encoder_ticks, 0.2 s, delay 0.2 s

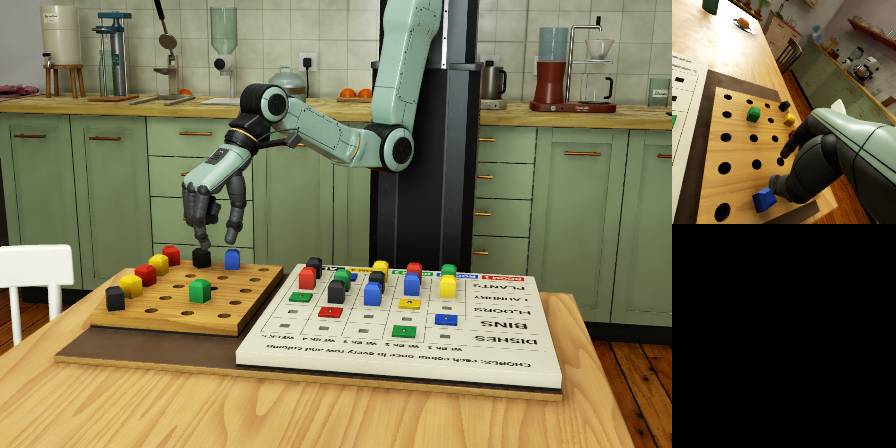R joints 33 7 109 1 -78 0, 543 -276 101, 2 0 -100, 84 -54 2, 18, tips 20 30 149, 20 82 150, 8 52 90, -13 48 79. Torso joints 648. Camera 1775 248 463, -94 -23 -25, -24 97 1
2427,2129,3285,2059,1162,2045,18,20,30,149,20,82,150,8,52,90,-13,48,79,648

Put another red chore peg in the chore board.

2513,2174,3220,2028,1181,2075,18,20,30,149,20,82,150,8,52,89,-13,49,79,648
